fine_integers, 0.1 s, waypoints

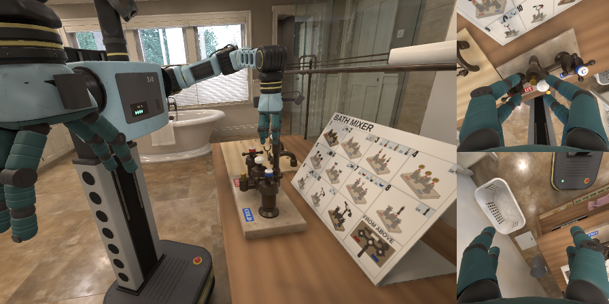R 344 -429 304, 0 0 -100, 0 100 0, 112, tips 19 -66 131, 19 66 131, -19 66 131, -19 -66 131. L 522 34 225, 0 2 -100, -5 -100 -2, 38, tips 18 27 131, 19 -27 131, -19 -26 131, -19 26 131. Base. Camera 586 -578 416, -30 89 -36, 95 29 -7
34432,-42897,30374,16,-31394,-38,11170,1859,-6585,13116,1857,6569,13122,-1857,6569,13121,-1857,-6569,13122,52196,3380,22517,-31202,819,33,3755,1822,2686,13071,1857,-2689,13108,-1857,-2643,13127,-1857,2618,13083,0,0,0

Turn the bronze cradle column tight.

34457,-42947,30375,11,-31405,-21,11170,1859,-6583,13116,1857,6567,13123,-1857,6567,13123,-1857,-6567,13123,52169,3291,20461,-31384,3,30,3779,1821,2641,13162,1857,-2747,13137,-1857,-2676,13133,-1857,2568,13089,15,-48,-4
